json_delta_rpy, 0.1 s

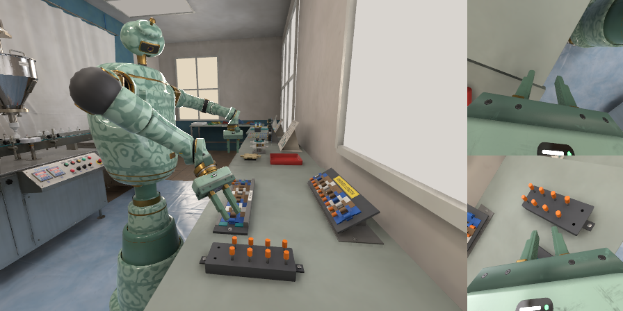R 471 -384 92, 57 -41 -71, -71 -68 -18, 27. L 377 339 119, -1 0 -100, -98 -21 0, 42. Base. Camera 555 -914 365, -14 97 -21, 99 14 -2

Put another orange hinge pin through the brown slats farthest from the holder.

{"right": {"position": {"x": 2.1, "y": -12.7, "z": -5.2}, "rotation": {"roll": -1.7, "pitch": 1.1, "yaw": 1.4}}}
